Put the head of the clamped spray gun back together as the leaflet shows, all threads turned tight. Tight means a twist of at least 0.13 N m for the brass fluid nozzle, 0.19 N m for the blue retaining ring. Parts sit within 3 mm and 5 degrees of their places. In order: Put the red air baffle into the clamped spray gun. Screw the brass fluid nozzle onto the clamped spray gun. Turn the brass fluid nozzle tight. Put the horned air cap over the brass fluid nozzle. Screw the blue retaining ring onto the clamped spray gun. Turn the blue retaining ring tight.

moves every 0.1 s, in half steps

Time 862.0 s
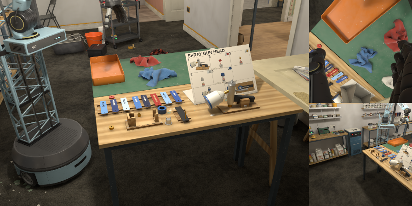C530 R434615723501600500548500588152t500408676i530590678m500590678r470590678e335487707

hold
B501500498
B502500491
B504500482
B506500471
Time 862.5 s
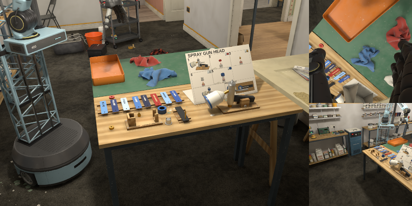C530 R435615718501600499550500586152t500408676i530590678m500590678r470590678e336487705

R499500496 B508500462
B509500453
R499500496 B511499446
B513499439
B515499432
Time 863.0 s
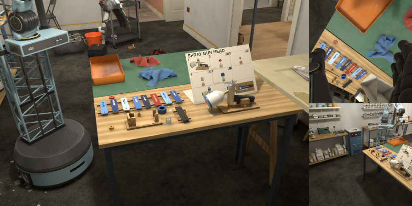C530 R436615686501600499565500576152t500408676i530590678m500590678r470590678e337487692

R500500498 B516499427
B516499422
B517499419
B517499417
R500500498 B518498416
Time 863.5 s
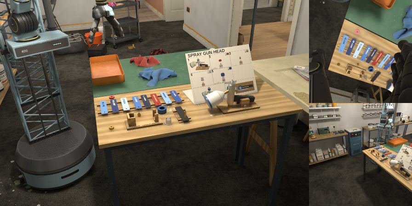C530 R428615638500600499583500555152t500408676i530590678m500590678r470590678e334487672

B518498416
B518498418
B517499421
B516499424
B515499428
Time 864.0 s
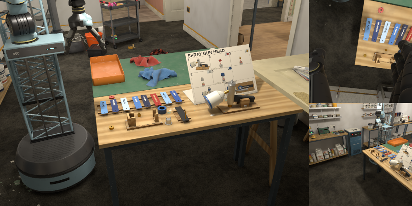C530 R406615593500600499595500530152t500408676i530590678m500590678r470590678e325487652

B514499433
R500498502 B513499440
B511499448
B509499457
R500500502 B507499466
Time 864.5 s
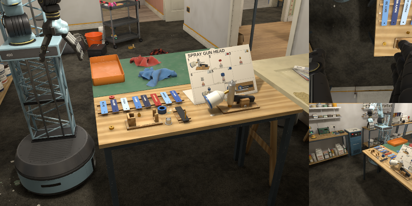C530 R385615568500600499599500512152t500408676i530590678m500590678r470590678e316487639

B505499475
R502500502 B503499484
B502499493
B503499499
R500500502 B507499501
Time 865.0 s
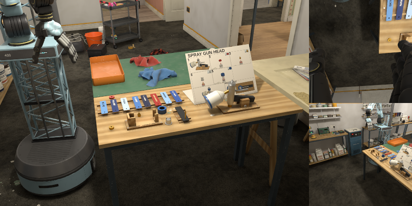C530 R380615563500600499600500508152t500408676i530590678m500590678r470590678e313487636

R500500500 B513500503
B518500505
B523500507
B528500507
B534500508
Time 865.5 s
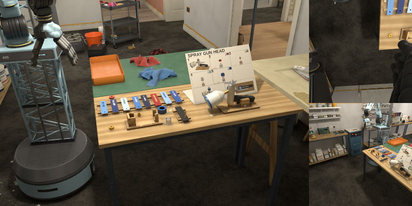C530 R382615553500600499600500509152t500408676i530590678m500590678r470590678e314487627

B539500509
B543500510
B547500511
B552501512
B556501513
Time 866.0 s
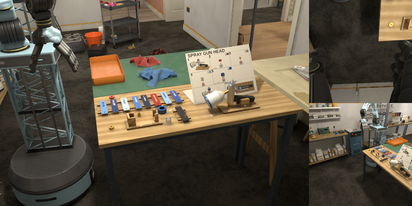C530 R389615533500600499599500512152t500408676i530590678m500590678r470590678e318487606

B560501513
B563501511
B567501512
B570501513
B573501513
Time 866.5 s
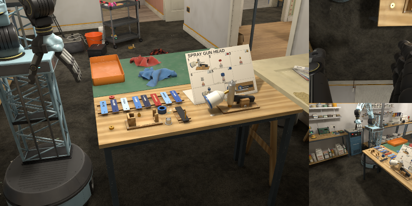C530 R399615504500600499599500516152t500408676i530590678m500590678r470590678e325487575

B575501513
B577501513
B578501514
B580502514
B581501514
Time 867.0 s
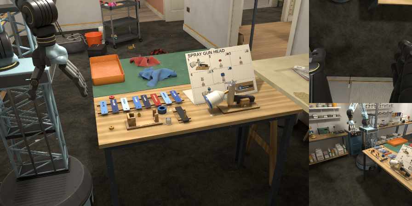C530 R412615471500600499598500521152t500408676i530590678m500590678r470590678e334487539

B582501513
B582501512
B582501514
B582501513
B581501514
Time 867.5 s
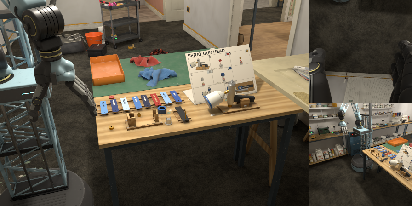C530 R426615436500600499597500525152t500408676i530590678m500590678r470590678e346487501

B580502514
B578501513
B577501512
B575501511
B572501513
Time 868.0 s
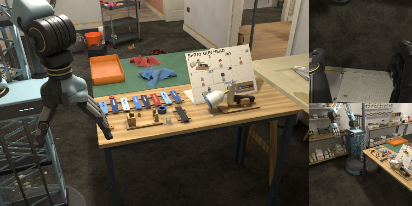C530 R442615404500600499595500530152t500408676i530590678m500590678r470590678e359487465

B569501511
B566501511
B563501510
B560501509
B556501509
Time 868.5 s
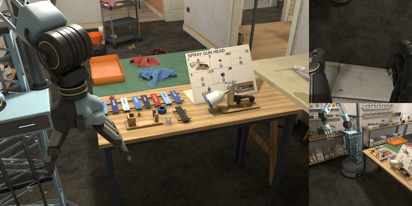C530 R457615379500600499594500534152t500408676i530590678m500590678r470590678e372487435

B552501508
B547501507
B543500506
B538500505
B533500505
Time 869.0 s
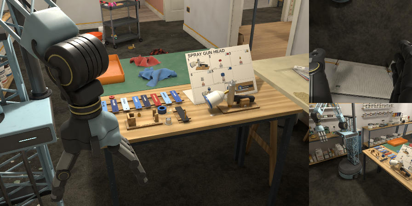C530 R467615361500600499593500536152t500408676i530590678m500590678r470590678e381487414

B528500506
B523500504
B518500503
B512500502
B507500502
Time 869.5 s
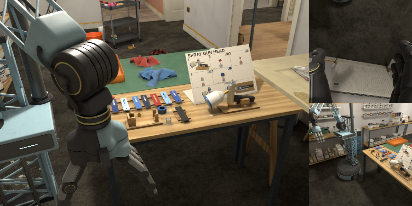C530 R471615353500600499593500537152t500408676i530590678m500590678r470590678e385487405

B503500502
B502500505
B504500511
B508500518
B512501524
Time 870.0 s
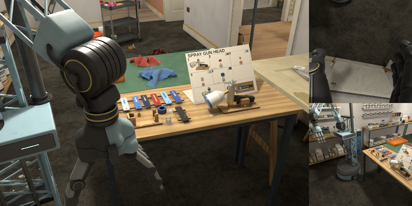C530 R476615356500600499592500540152t500408676i530590678m500590678r470590678e388487404

R502500500 B515501529
B517501535
R500500502 B520501540
B523501546
B526501551
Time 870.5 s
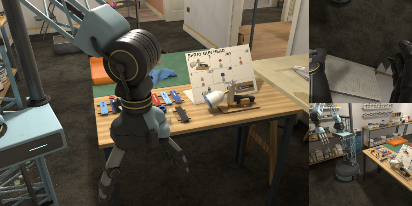C530 R492615366500600499585500552152t500408676i530590678m500590678r470590678e397487401

B528502556
R500500502 B530502561
B533502564
B535502567
B537503573
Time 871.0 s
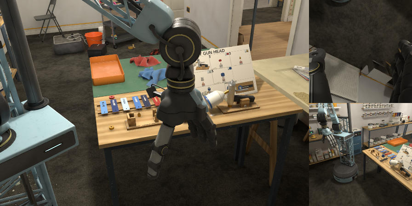C530 R515615386501600499572500570152t500408676i530590678m500590678r470590678e415487400

B538503577
B539503579
R500500500 B540503581
B541504584
B542504586
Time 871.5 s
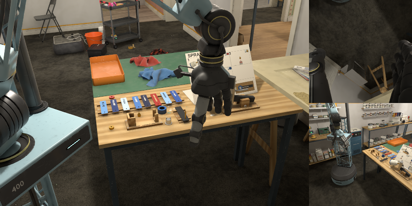C530 R537615420501600500549500587152t500408676i530590678m500590678r470590678e437487404

B543504586
B544504585
B544504586
B543504587
B542504586
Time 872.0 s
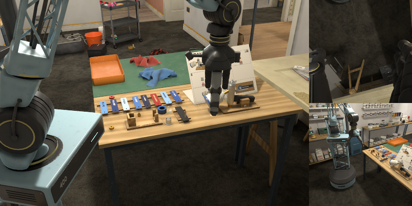C530 R550615460501600500520500598152t500408676i530590678m500590678r470590678e458487415

B542504585
B542504583
B541504581
B539504578
B537504574
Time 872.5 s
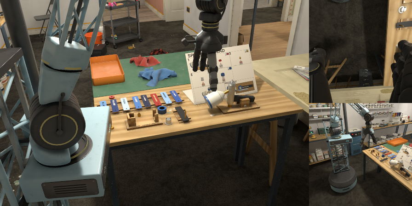C530 R549615501501600500491500600152t500408676i530590678m500590678r470590678e475487431

R500498500 B536503570
B534503565
B533503562
B530503558
B528502552
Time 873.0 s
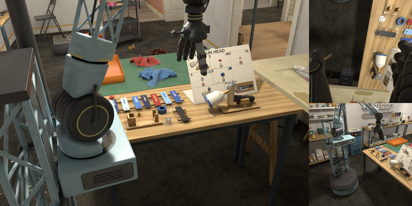C530 R540615533501600500468500595152t500408676i530590678m500590678r470590678e485487448

R502500498 B525502546
B523502541
B520501537
B517501531
B514501526
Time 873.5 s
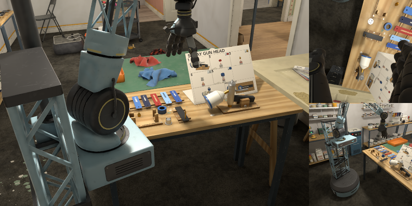C530 R531615551501600500454500589152t500408676i530590678m500590678r470590678e489487460

R502500498 B511501522
B509501516
B506501511
B502501506
hold
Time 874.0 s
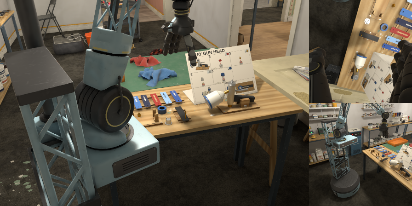C530 R530615555501600500451500587152t500408676i530590678m500590678r470590678e491487464

R500498498
hold
hold
hold
hold
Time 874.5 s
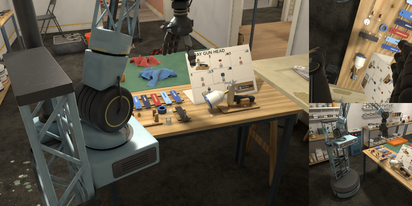C530 R529615556501600500451500587152t500408676i530590678m500590678r470590678e490487464

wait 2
B500500500
Ri500505498r500505498
Ri500516492r500516492
Ri500522488r500522488
Ri500523486r500523486
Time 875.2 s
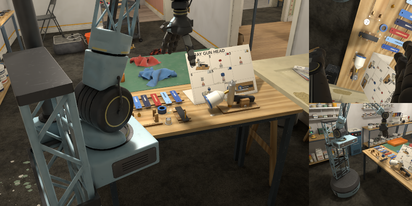C530 R529615556501600500451500587152t500408676i530603672m500590678r470603672e490487464

Ri500516489r500516489
Ri500513490r500513490
Ri500509493r500509493
hold
R498502502t500502500m500499500
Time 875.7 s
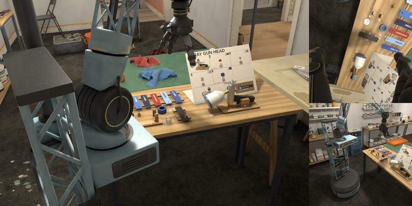C530 R529615556501600500451500587152t500407676i530624658m500590678r470624658e490487464

R482512515500496500500t500505500i500501499m500495500r500501499
R462524532500492500500t500508500m500492500
R438540551500486500500t500510500m500490500
R422550563500482500500t500511500m500490500
R415556568500478500500t500509500m500490500
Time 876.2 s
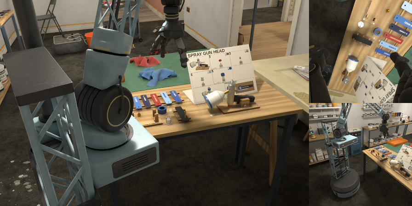C530 R518622565501600500443500583137t500418676i530624657m500579679r470625657e491490471

R413558569500474500500t500507499m500490499
R413558571502472500500t500506499m500490499
R413556571502470500500t500506499m500490499
R413556569500468500500t500507500m500489500
R415556570500466502500t500508500m500489500
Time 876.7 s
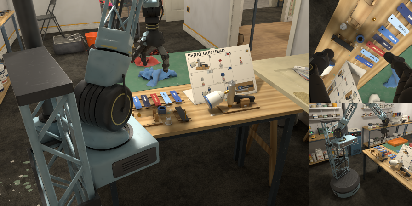C530 R496637582501600499425501566112t500428676i530625657m500563678r470625657e492500489

R415556570502466502500t500508500m500488500
R415556570502466502500t500509500m500488500
R415554568502464500500t500509500m500488497
R413556571502464500500t500509500m500488492
R415556570502464502500t500509500m500488487
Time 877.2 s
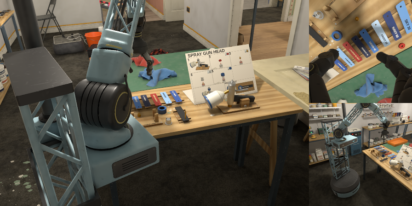C530 R474651600501600499409501540082t500439676i530625657m500545675r470625657e489513508

R415556568502464502500t500509500m500489485
R417558568502466502500t500509500m500491490
R415560568502468500500t500510496m500496494
R417560568502468500500t500511491m500498498
R417562568502470500500t500512486
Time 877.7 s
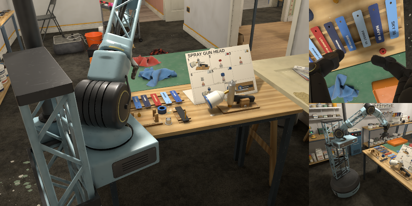C530 R453666617500600499401500512055t500453673i530625657m500532660r470625657e481532526

R420564566502472502500t500511485m500499500
R420568566502474502500t500509490
R426570561502476502500t500504501i500498502m500493498r500498502
R433572556502480500500t500495505i500501500m500500501r500501500
R453564539502486500500t500497500m500501501
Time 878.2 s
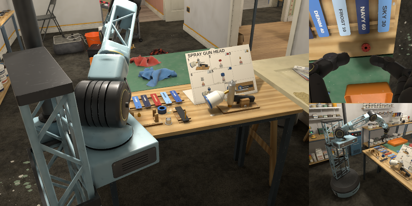C530 R434683633500600499401500490040t500464662i530624657m500528659r470624657e470555541

R473550524502492500500t500502496m500503501
R491526509t500505496i500498502m500493497r500498502
R498508502t500500499i500500499m500501500r500500499
R500500500t500499500m500501500
Rt500501499
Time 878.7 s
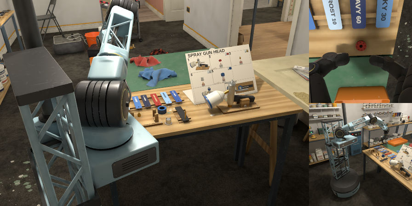C530 R430690636500600500401500486041t500465659i530622660m500529659r470622660e467563544

Ri500505496r500505496
R500510500i500505496r500505496
R498530500
R496552503500498500500
R496564503
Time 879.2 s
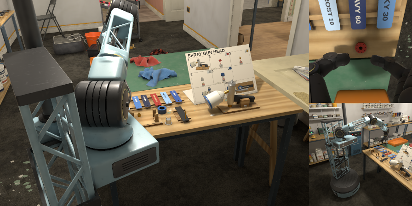C530 R429695636500600499401500486041t500466658i530625657m500531660r470625657e466567545

R498562502
R500558498502500502500
R500548500
R500534500
R500520500
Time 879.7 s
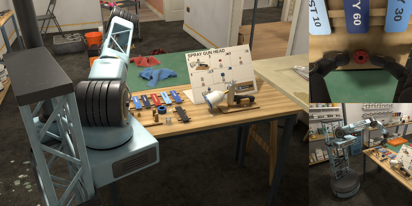C530 R429709637500600500401500485041t500466658i530625657m500531660r470625657e465576547

R500508498
hold
Rm500501501
hold
Rt500502501m500499501
Rt500505501m500496501
R500502498500498500500
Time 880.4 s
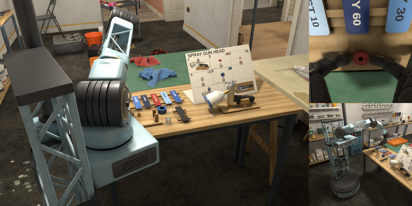C530 R429709637500600501401500485037t500469658i530625657m500529660r470625657e465576547

Rt500505500m500495500
R500504498500500500500t500504500m500495500
Rm500495500
Rm500495500
Rt500499499i500499501m500498499r500499501
Rt500502498i500496504m500494497r500496504
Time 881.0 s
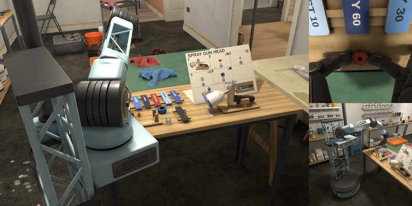C530 R429709637500600501401500485029t500472657i530625657m500524660r470625657e465576547

Rt500505497i500493506m500491495r500493506
Rt500505498i500492507m500491496r500492507
Rt500506499i500492506m500491497r500492506
Ri500492506r500492506
R502502500i500492506r500492506
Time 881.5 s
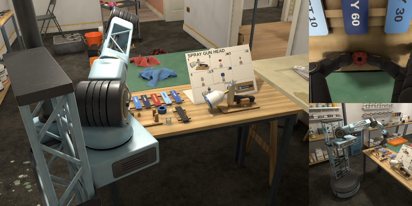C530 R429709637499600501401500485027t500472657i530615665m500523659r470617663e465576547

R504490499t500506498i500492505m500491497r500492506
R504464499
R512434498500502498500t500507498i500493504m500490497r500492506
R525406492i500492505m500490496r500493505
R546398486500500498500i500492505r500495503
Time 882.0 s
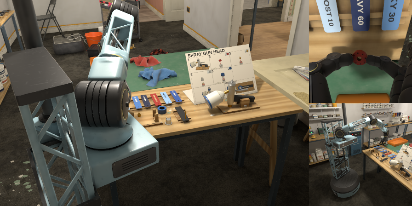C530 R432696636500600501401500486025t500473658i530605671m500522659r470608670e467567545

R570406480i500492505m500490496r500499501
R588422476500500498500
R599434474499500496500
R605444471
R607452471i500500499
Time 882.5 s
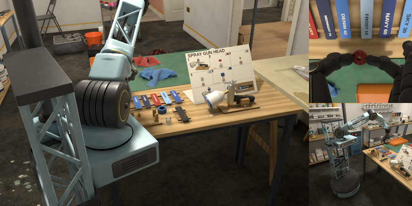C530 R455678630502600502401502485025t500473658i530599675m500522659r470606672e480548536

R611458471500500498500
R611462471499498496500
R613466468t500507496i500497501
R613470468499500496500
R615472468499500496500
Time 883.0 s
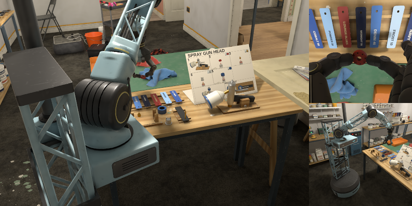C530 R483669622505600502401505485025t500473658i530596676m500522659r470606672e495538527

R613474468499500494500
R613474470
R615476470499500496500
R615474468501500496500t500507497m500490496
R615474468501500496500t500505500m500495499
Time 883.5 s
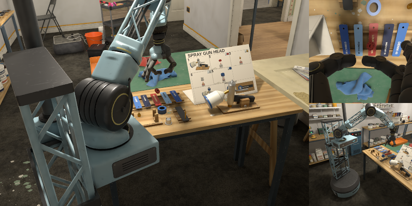C530 R512663615508600503402509484009t500479655i530595676m500512656r470606672e507532517

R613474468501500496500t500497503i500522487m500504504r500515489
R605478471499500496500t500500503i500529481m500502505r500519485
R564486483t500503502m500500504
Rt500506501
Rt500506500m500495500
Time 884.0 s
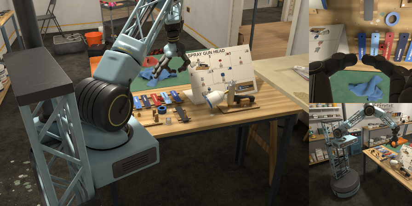C530 R528659610510599503402510484006t500482658i530623658m500512660r470624657e515529511

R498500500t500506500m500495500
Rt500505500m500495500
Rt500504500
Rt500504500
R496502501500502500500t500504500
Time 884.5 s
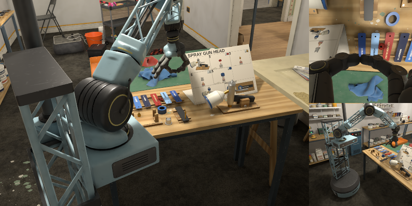C530 R528659610510599502402511484000t500488659i530624657m500508661r470625657e515529511

R486516504502516502500t500499500m500504500
R473536510503534504500t500488501m500514500
R459554514503558506500t500481499m500521499
R454562518505578505500t500480499m500519499
R452564517505590507500t500486499
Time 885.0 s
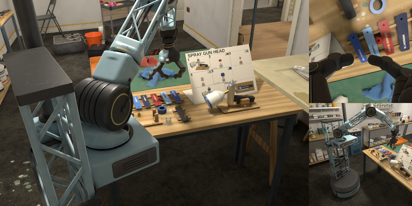C530 R520670613507600501404506529033t500472658i530624657m500528660r470625657e510534517

R454562516505594507500m500506500
R458560516503596508500
R458560514503594506500m500501500
R459564514501588506500
R463566513501580506500
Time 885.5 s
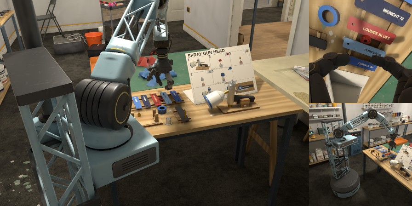C530 R509686617502600500454501589041t500466658i530624657m500531660r470625657e499542528

R473558510501562504500
R482544504500540502500
R492524501500518500500
hold
hold
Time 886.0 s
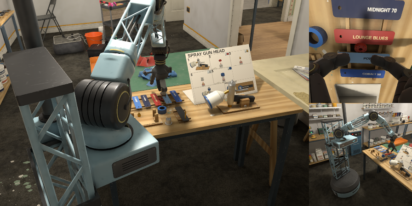C530 R506694618500600500478500598041t500466658i530624657m500531660r470625657e495549533

hold
hold
R498514500
R498526500500502502500
R498536500
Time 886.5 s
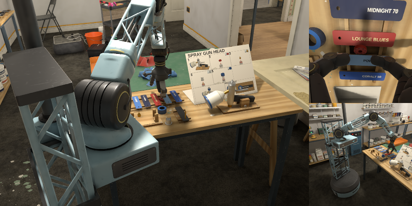C530 R506697619500600500478500598041t500466658i530624657m500531660r470625657e495550533

R500534500
R498532498
R498526500
R500522500
R500514500
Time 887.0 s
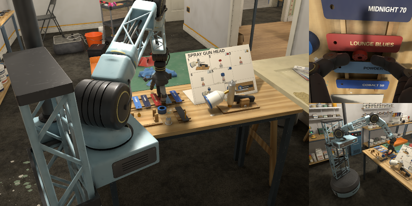C530 R506705619499600500478500598041t500466658i530624657m500531660r470625657e495555536

R500512500
R500510500
R502508500
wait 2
Rt500502500m500499500
R500502500t500504499i500498502m500496498r500497502
R500502502t500506498i500494505m500492497r500493506
